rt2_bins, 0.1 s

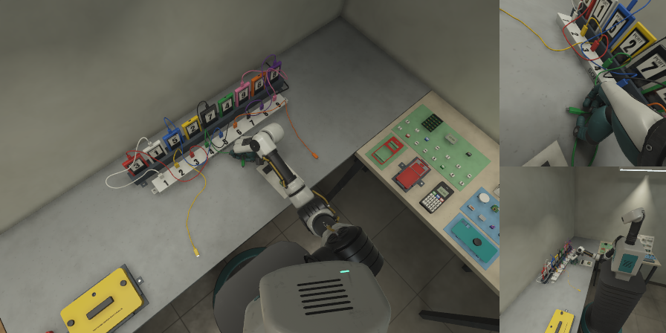R 499 -254 4, -9 7 -99, 79 61 -3, 10, tips 18 29 107, 17 65 108, 7 43 74, -10 40 66, -21 39 59. Base. Camera 100 37 1143, 29 -24 -93, -62 -78 1

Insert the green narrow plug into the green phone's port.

0 127 128 128 128 135 133 226 128 128 128 128 128 128 128 128 128 128 128 128 128 128 128 128 128 128
